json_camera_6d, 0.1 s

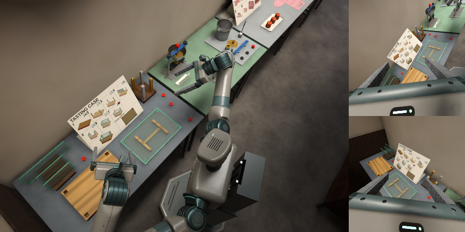R 14 -169 1244, -83 34 44, -2 -81 59, 128. L -249 148 976, -26 -35 90, 93 16 33, 128. Base. Camera 1437, 6 -48 -87
{"right": {"position": [0.014, -0.169, 1.244], "rotation": [-0.560, -0.480, -0.675, -0.019, -0.808, 0.589], "gripper": 0.128}, "left": {"position": [-0.249, 0.148, 0.976], "rotation": [0.255, -0.924, -0.286, 0.932, 0.156, 0.326], "gripper": 0.128}, "base": [0.000, 0.000, 0.000]}

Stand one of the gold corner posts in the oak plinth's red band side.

{"right": {"position": [0.013, -0.169, 1.243], "rotation": [-0.560, -0.479, -0.676, -0.019, -0.808, 0.588], "gripper": 0.128}, "left": {"position": [-0.249, 0.150, 0.975], "rotation": [0.256, -0.923, -0.287, 0.932, 0.156, 0.327], "gripper": 0.128}, "base": [-0.002, -0.004, 0.000]}
